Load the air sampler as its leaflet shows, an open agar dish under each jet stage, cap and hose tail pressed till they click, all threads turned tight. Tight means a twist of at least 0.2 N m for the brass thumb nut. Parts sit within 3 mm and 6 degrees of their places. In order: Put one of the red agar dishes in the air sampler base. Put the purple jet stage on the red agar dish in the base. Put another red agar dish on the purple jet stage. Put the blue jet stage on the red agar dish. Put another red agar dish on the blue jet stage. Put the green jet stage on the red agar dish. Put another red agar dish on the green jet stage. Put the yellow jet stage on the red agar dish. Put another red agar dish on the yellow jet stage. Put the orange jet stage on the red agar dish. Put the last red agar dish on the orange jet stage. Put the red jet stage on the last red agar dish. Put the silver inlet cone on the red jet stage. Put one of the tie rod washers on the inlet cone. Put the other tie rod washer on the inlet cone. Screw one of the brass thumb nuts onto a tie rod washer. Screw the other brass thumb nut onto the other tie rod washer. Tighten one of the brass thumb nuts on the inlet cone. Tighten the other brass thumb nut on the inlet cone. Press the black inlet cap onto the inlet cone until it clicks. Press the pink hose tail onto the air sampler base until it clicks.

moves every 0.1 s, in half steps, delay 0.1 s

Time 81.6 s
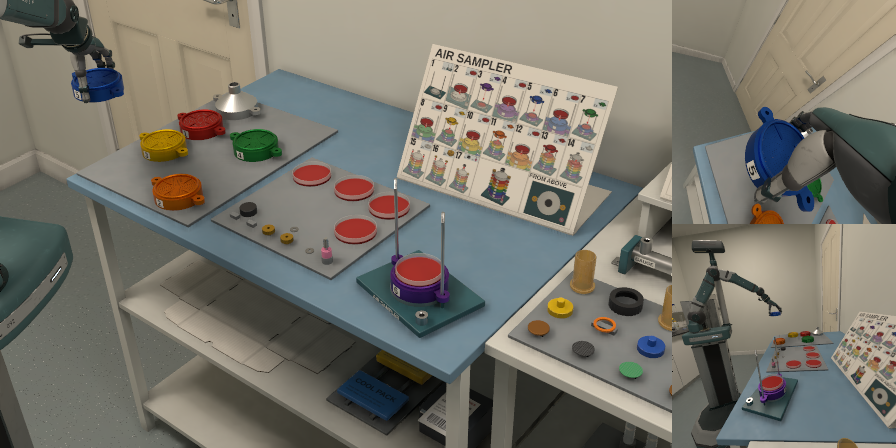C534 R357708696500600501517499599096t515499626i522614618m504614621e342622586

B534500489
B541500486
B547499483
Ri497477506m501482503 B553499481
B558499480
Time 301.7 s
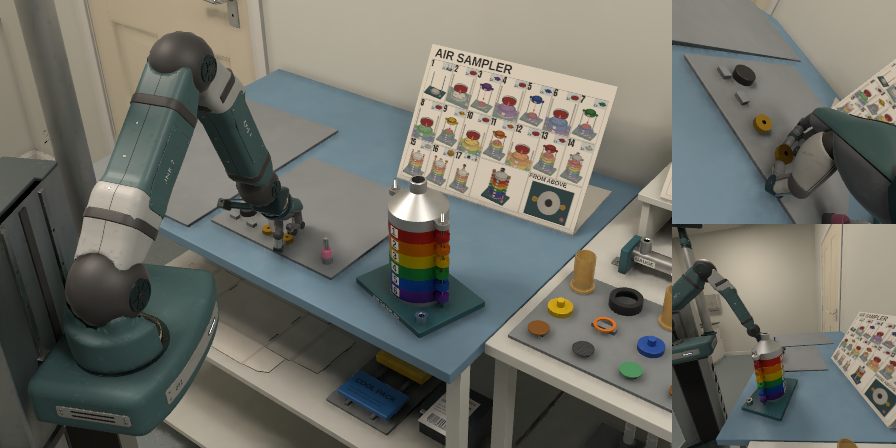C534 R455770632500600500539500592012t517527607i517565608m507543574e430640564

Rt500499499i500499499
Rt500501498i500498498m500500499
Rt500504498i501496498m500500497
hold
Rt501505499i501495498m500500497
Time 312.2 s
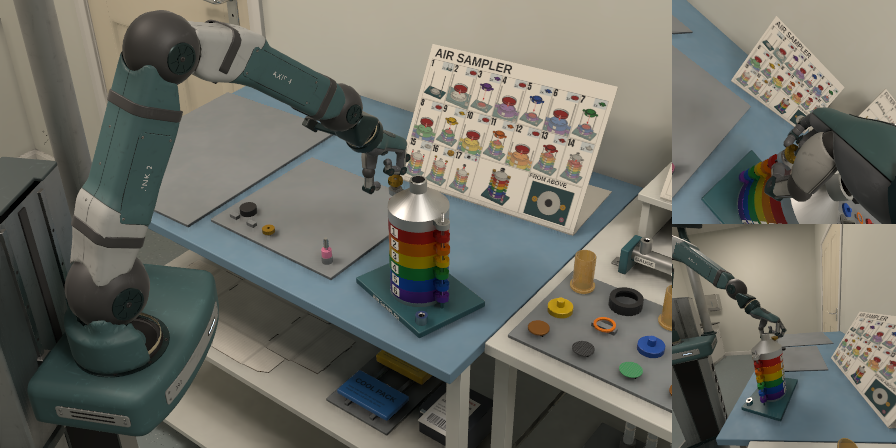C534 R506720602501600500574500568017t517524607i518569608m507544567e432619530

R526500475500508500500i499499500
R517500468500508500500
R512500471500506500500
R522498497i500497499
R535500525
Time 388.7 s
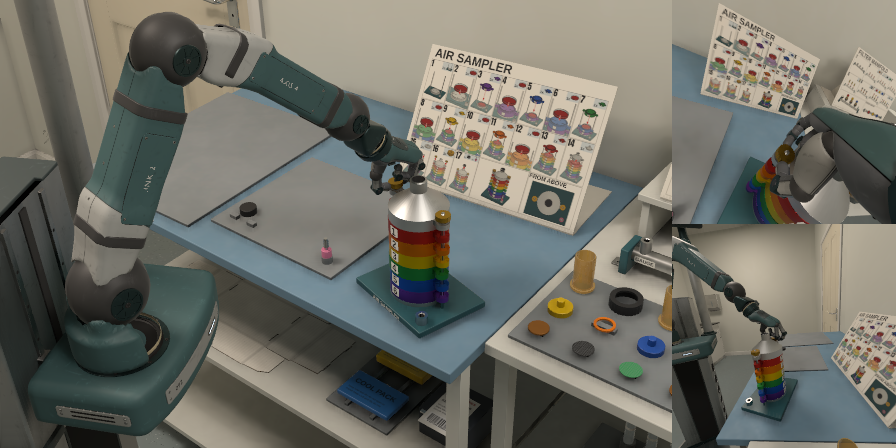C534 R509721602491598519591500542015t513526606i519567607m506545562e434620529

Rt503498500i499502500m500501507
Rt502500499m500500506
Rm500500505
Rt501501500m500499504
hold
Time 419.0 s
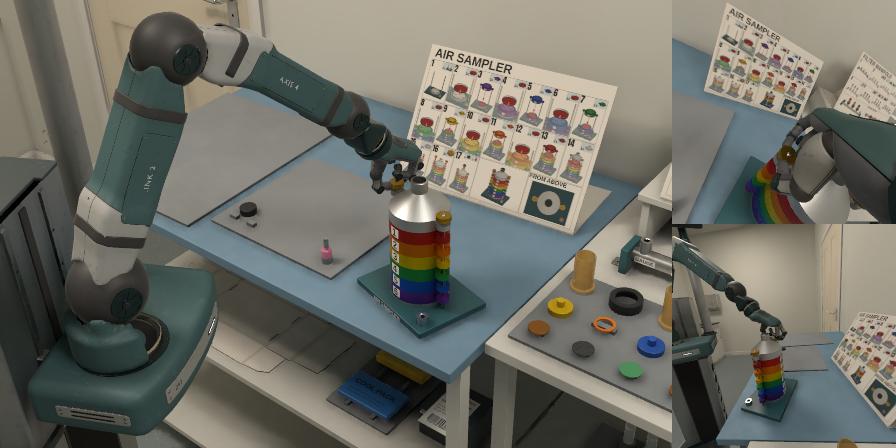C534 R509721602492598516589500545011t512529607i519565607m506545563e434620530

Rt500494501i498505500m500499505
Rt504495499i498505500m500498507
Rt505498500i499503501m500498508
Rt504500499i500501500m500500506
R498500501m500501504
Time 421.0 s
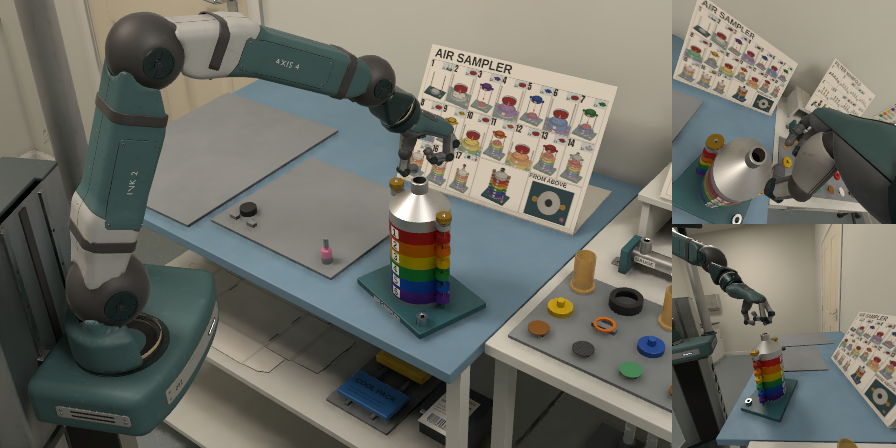C534 R524702578499600503589500546020t517523606i517571607m506544574e430616519

R528564456493500496500
R516560476
R505544490
R501522496
hold
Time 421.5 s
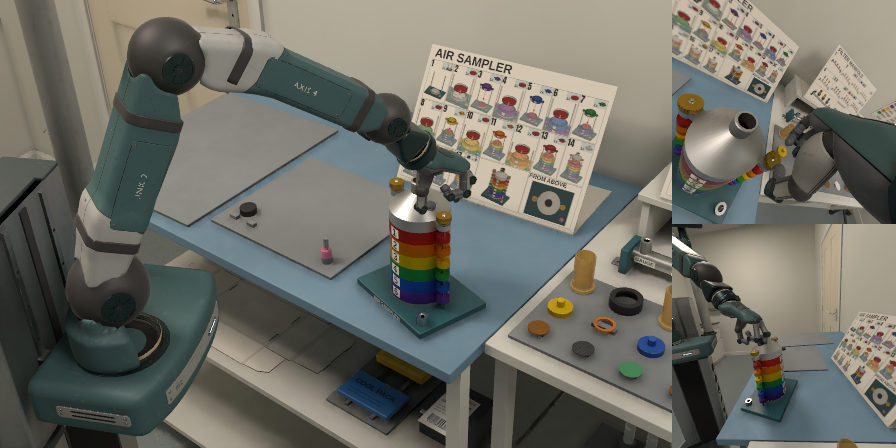C534 R528714572500600500589500546020t517523606i517571607m506544574e435618520

hold
R500500500
R500502500
R500514500t500504499i500497499m500500499
R502524499t500501500i500500501m499500500
R502530499501502502500t501505499i501496499m500500499
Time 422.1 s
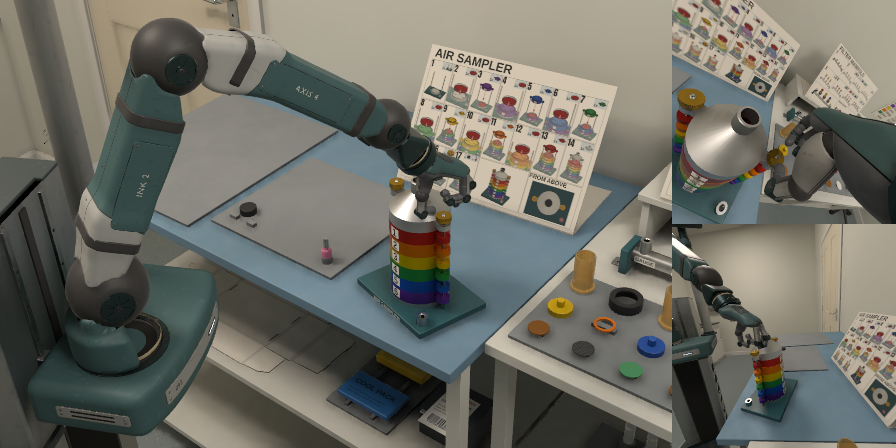C534 R528717572500600500589500546017t517525606i517570607m506544574e437618521

R502528499t500499501i500500501m500500501
R499518498
hold
R500500500t500499500
hold
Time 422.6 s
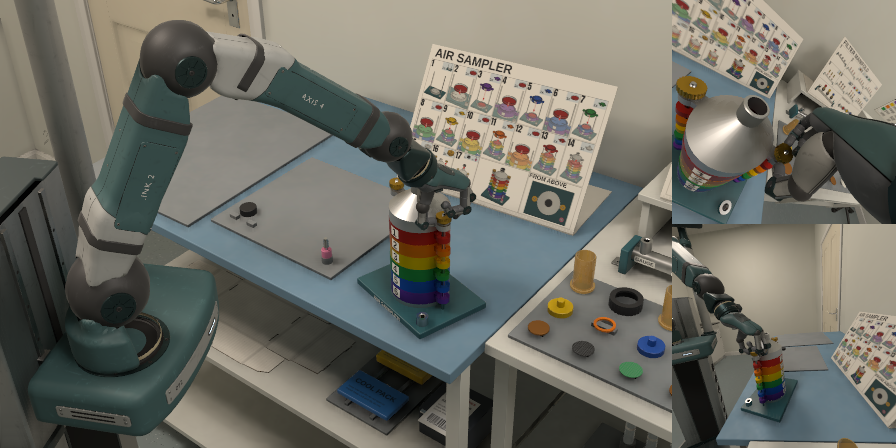C534 R528721572500600500589500545018t517524607i517570608m506543575e438619522

hold
hold
Rt501505500i501495500
hold
Ri501495500
Rt500498500i500495500
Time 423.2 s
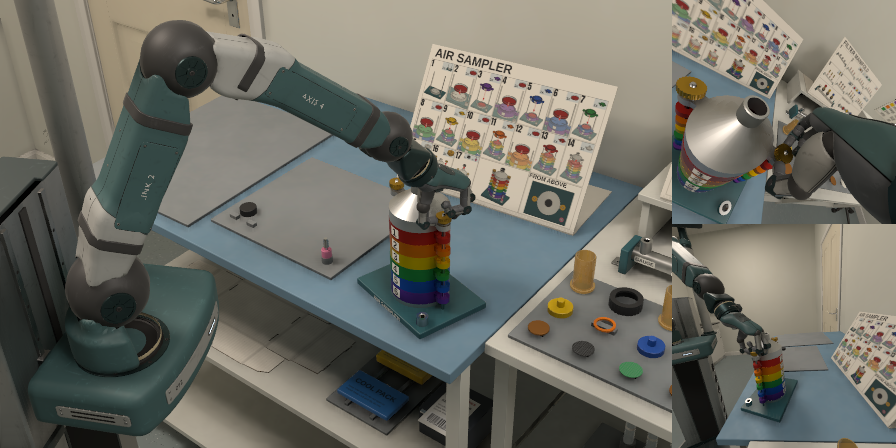C534 R528721572500600500589500545012t517527607i518566608m506544575e439619522

Rt500500499i500497499m500500499
Rt500504498i501495497m500500497
Rt500508497i501493496
Rt500506498i501494497m500500497
Rt501507498i501492497m500500497
Rm500500497
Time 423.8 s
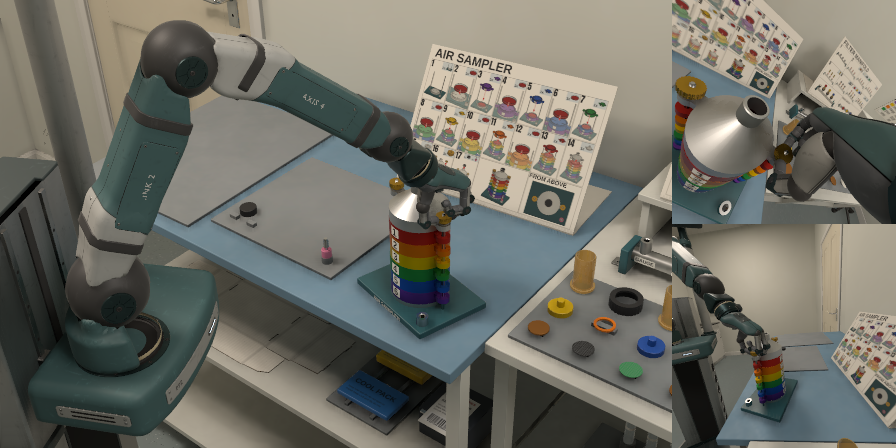C534 R528721572500600500589500545011t517528606i518564607m506544571e439620522

Rm500500497
Rt500507497m500500497
hold
Rm500500497
Ri502491496m500500497
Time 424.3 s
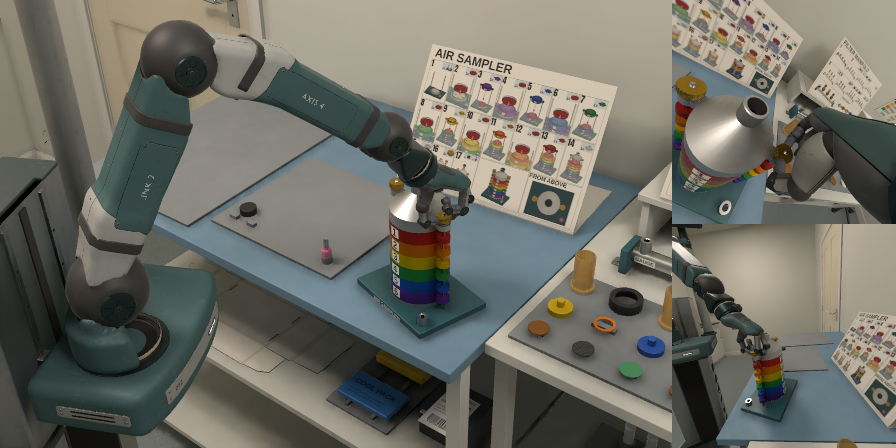C534 R528721572500600500589500545010t518529606i518564608m506544566e439619522

Rt500507497
Rm500501498
hold
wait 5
Rt501505498i501496498m500500501
Rt500498500i500504500m500500502
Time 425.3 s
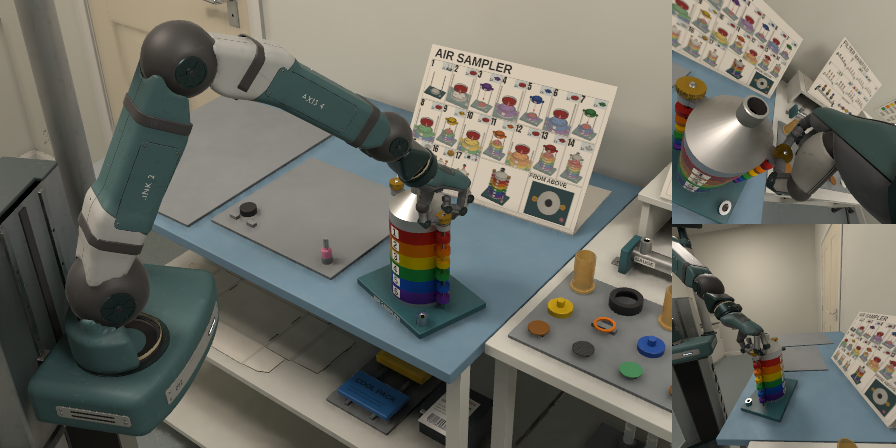C534 R528721572500600500589500545010t518529606i518564608m506545563e439619522

Rt499497500i501505500m500500503
Rt494498500i505503500m500500503
R500500500t490501500i510499500
Rt487503500i512496500m500500502
Rt491504500i508495500
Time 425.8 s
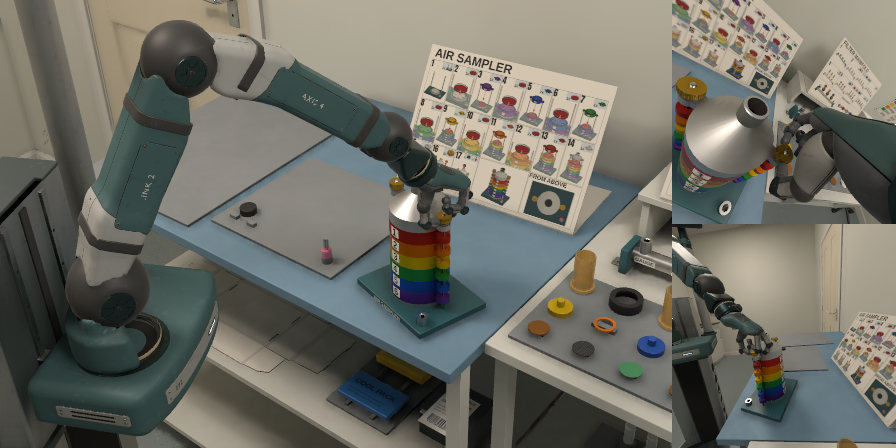C534 R528721572500600500589500545013t508528606i528567608m506545567e439619522

Rt497506499i501493499m500500502
Rt505510498i496490497
Rt508512497i494489496
Rt508508498i494491496
Rt508507497i494492496m500500501
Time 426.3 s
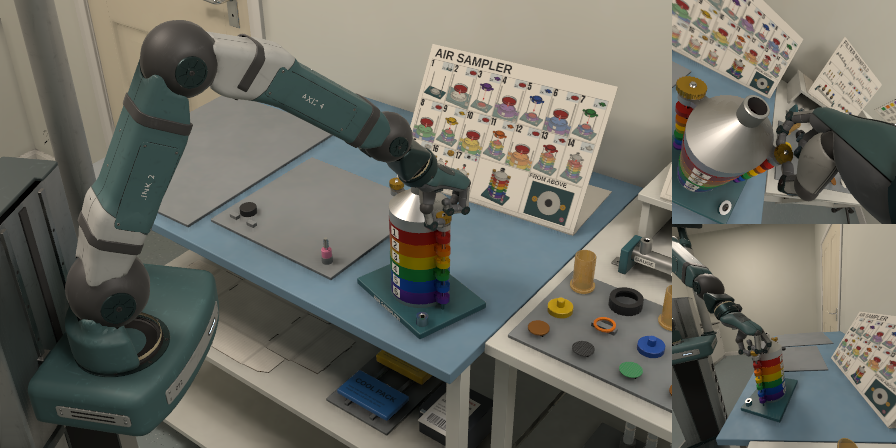C534 R528721572500600500589500545003t506534607i529560608m506545569e438619522

Rt509506497
Rt510507496i494492495
Rt511507496i494492495
Rt511507495i494492495
Rt509508495i494491495
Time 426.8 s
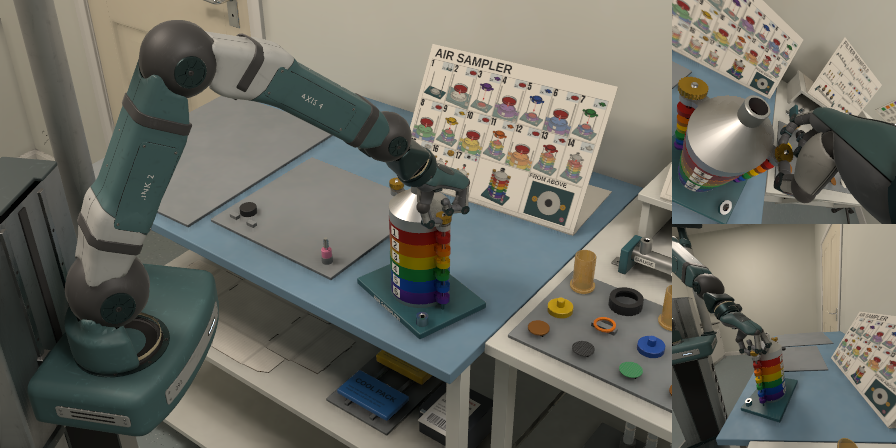C534 R528721572500600500589500545007t512532607i524564609m506545570e438619522

Rt509508495
hold
Rt505498499i498500500
Rt504497499i499504500
Rt503497499
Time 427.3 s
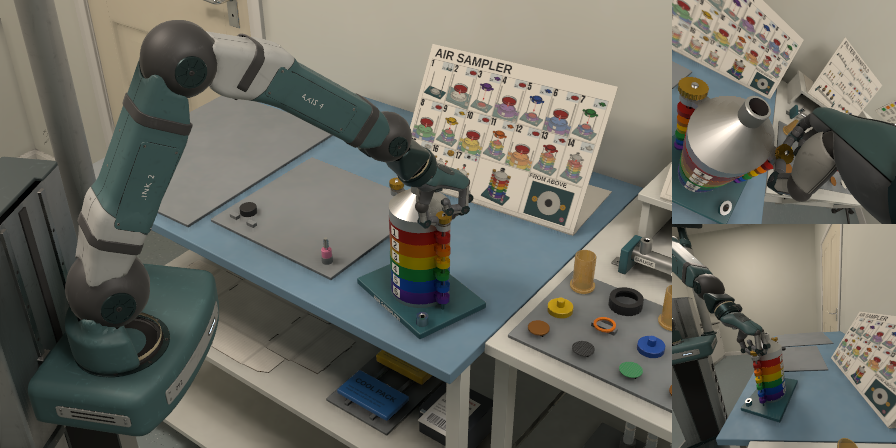C534 R528721572500600500589500545012t518528607i518566609m506545570e438619522

Rt498498499i503503499
Rt491500500i509500500
Rt486502500i512497500
Rt487503500i511495500
Rt494505499i505494499
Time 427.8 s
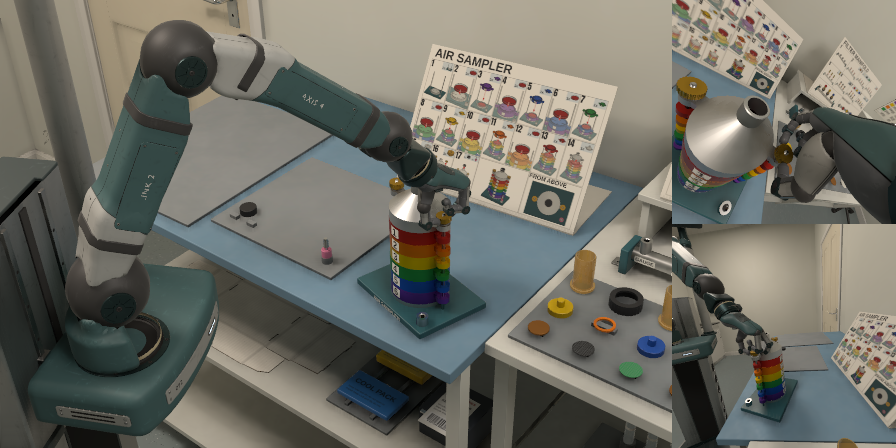C534 R528721572500600500589500545012t507528606i529566608m506545570e439619522

Rt502509499i498491498
Rt507512497i494489496
Rt508509498i494491496
Rt508507498
Rt508507497i494492496
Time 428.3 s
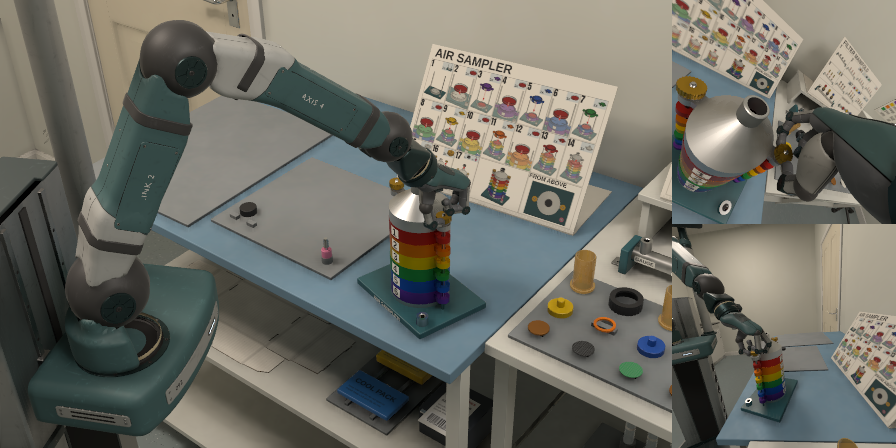C534 R528721572500600500589500545004t508533607i529560608m506545570e438619522

Rt508507497i494492496
Rt509507496i494492496
Rt510507495i494492495
Rt511507495i494492495
Rt512507495i495491495
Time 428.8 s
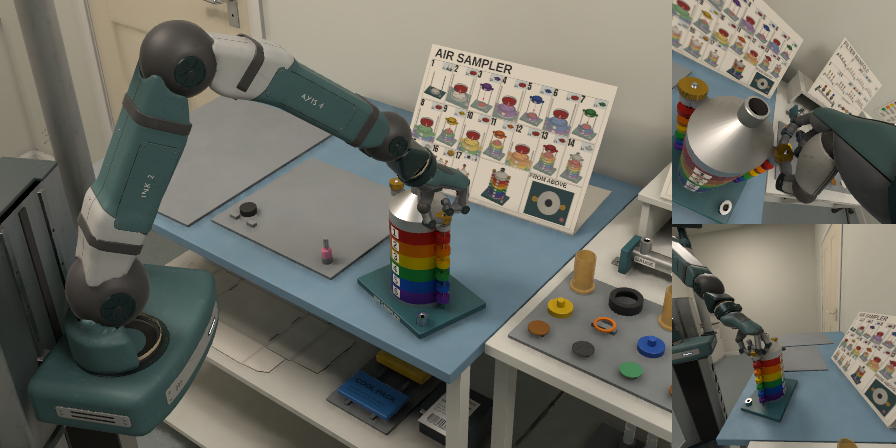C534 R528721572500600500589500545007t509533607i522564609m506545570e438619522

hold
Rt508497500i498500500
R499500502t508496500i499503500
Rt508495500i499504500
Rt501497499i501503499
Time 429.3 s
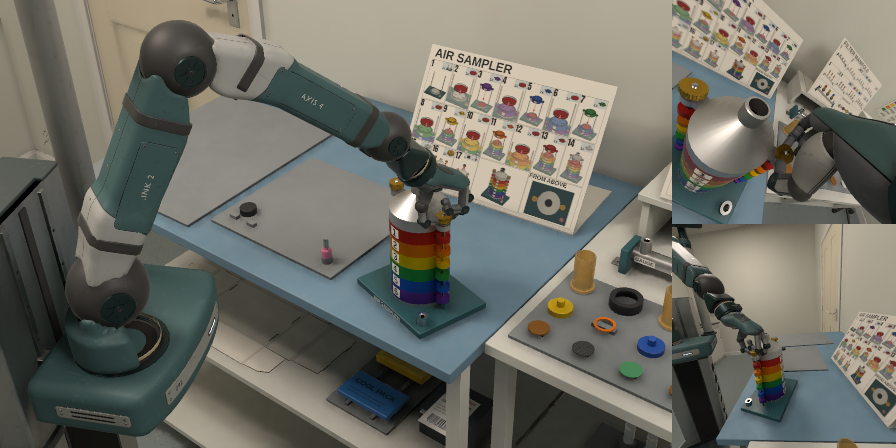C534 R527721572500600500589500545013t519528607i517567609m506545570e438619522

Rt493499499i506501499
Rt487501500i511498500
Rt486503500i512495500
Rt491504500i507495500
R501500498t499507499i501492498
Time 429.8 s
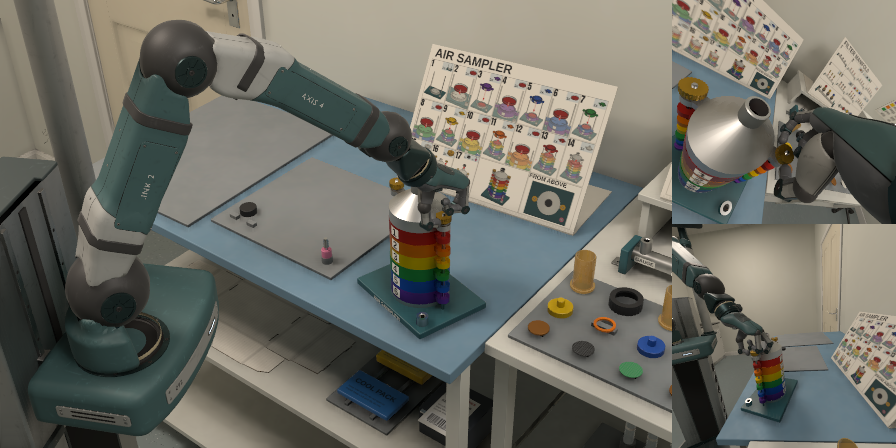C534 R528721572500600500589500545011t505529606i530564608m506545570e438619522

Rt506511498i496490497
Rt508512497i494489496
Rt508508498
Ri494492496
Rt508507497
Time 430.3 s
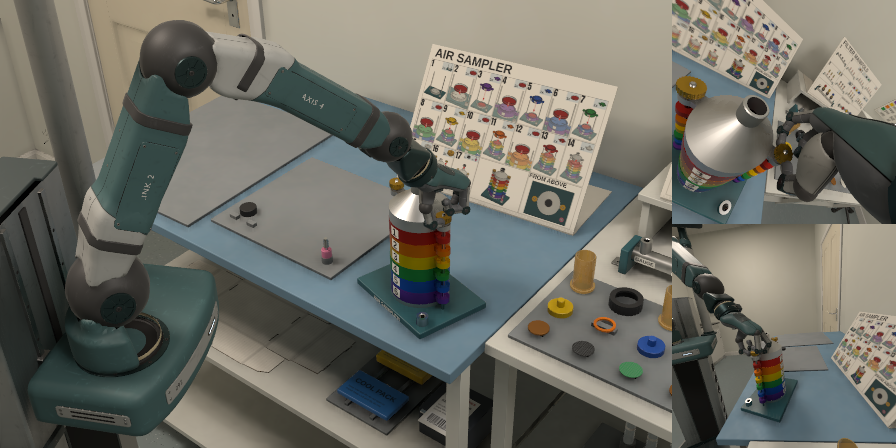C534 R528721572500600500589500545004t508533607i529561608m506545570e438619522

Rt509507496i494492495
Rt510507496i494492495
Rt511507495i494492495
Rt511507495i494491495
Rt512508495
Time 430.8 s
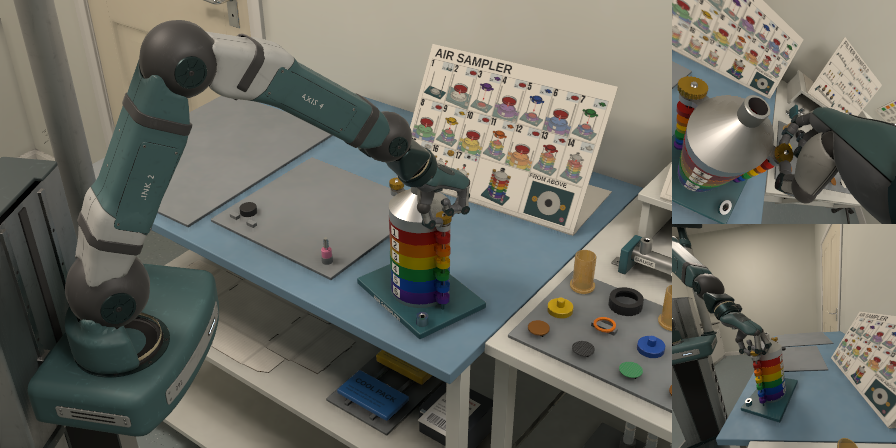C534 R528721572500600500589500545007t511532607i521564609m506545570e438619522

hold
R499500504t507505497i500492496
Rt507500499i500499499
Rt507496500i499504500
Rt504496499
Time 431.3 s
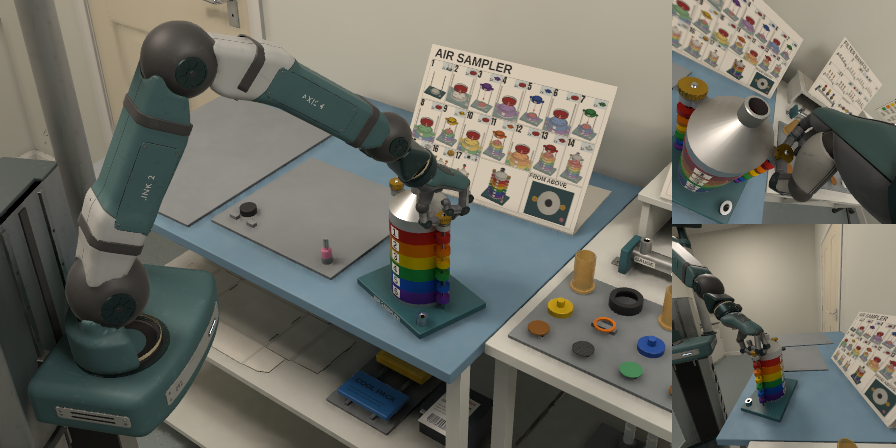C534 R527721572500600501589500545011t518529607i518566608m506545570e438619522

hold
R503500495
Rt499500500i501501500
Rt499500500i500500499
Rt499499500i500501499m500499502
Rt498498500m500499504
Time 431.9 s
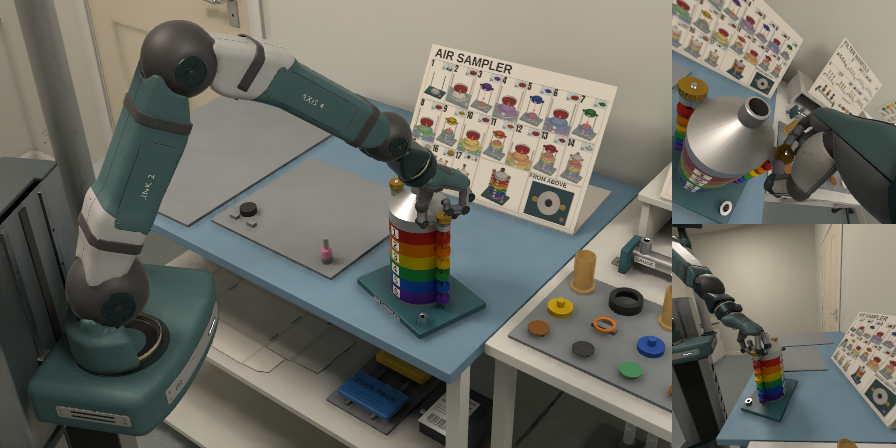C534 R528721572500600500589500545015t518526606i517568608m506544570e439619522

Rm500499504
Rt499497500i500503500
hold
hold
hold
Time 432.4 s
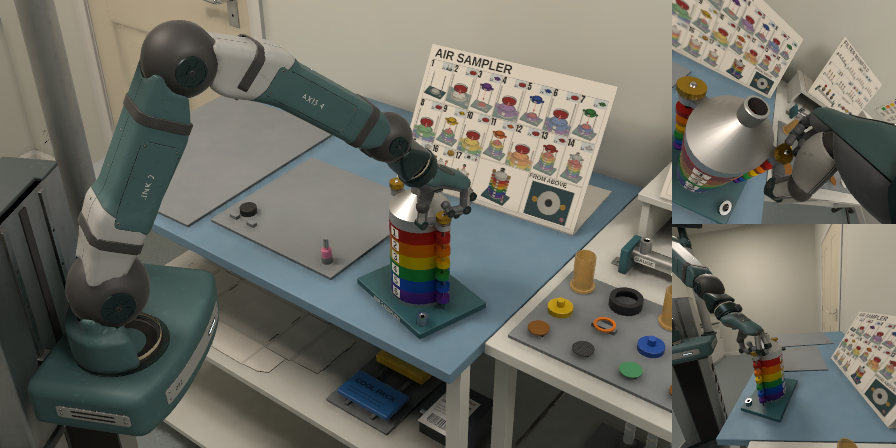C534 R528721572500600500589500545020t517522606i517572607m506543574e439619522

R500502500
hold
R499502498
R499502498
hold
R500502500
hold
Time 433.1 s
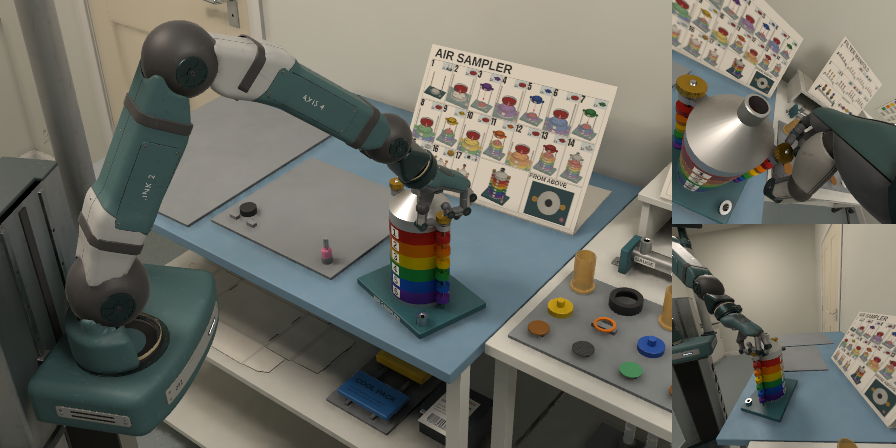C534 R528721572500600500589500545020t517522606i517572607m506543574e439620522

R500502500
hold
hold
R500502500
hold
hold
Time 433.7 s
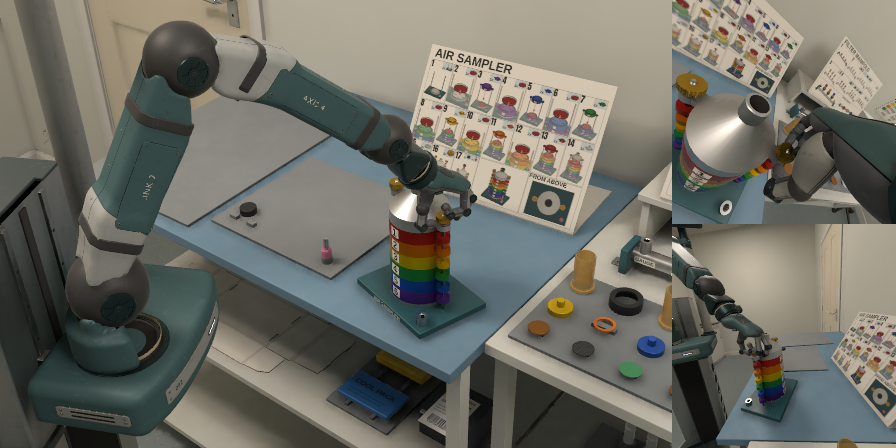C534 R528722572500600500589500545020t517522606i517572607m506543574e439620522

R500498500
hold
R500496500
R499496498
R499494498
hold
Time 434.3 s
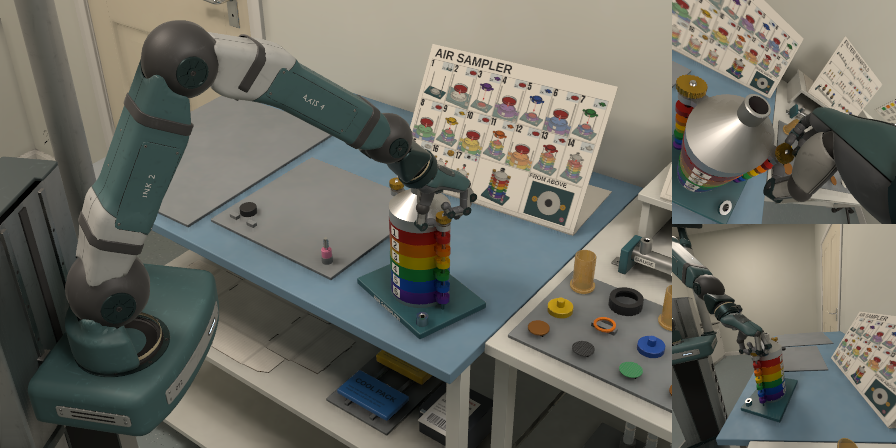C534 R528721572500600500589500545020t517522606i517572607m506543574e439620522

hold
R500498500
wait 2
Rt500505500i500495500
hold
R500500500i500495500
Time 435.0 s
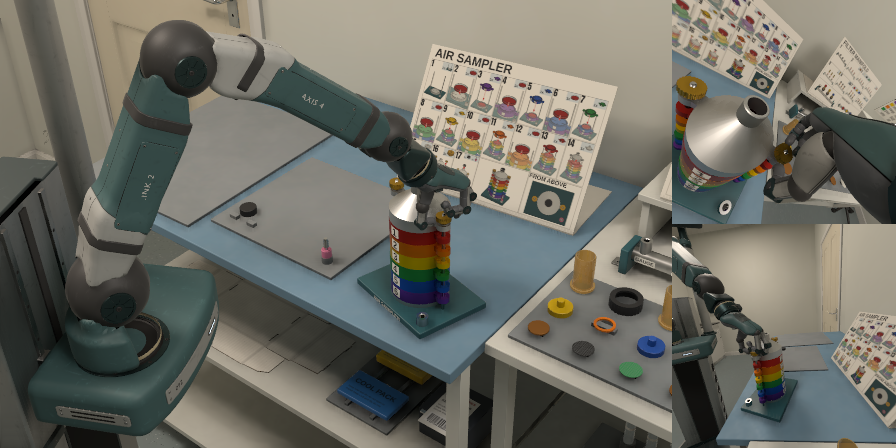C534 R528721572500600500589500545017t517524606i517569607m506543574e438619522

Ri500495500
Rt500501500i500495500
Rt500502500i500500501
Rt500499500i500499499
Rt500502499i501495498m500500498
Rt501506497i502492496m500500497
Ri502492496m500500497
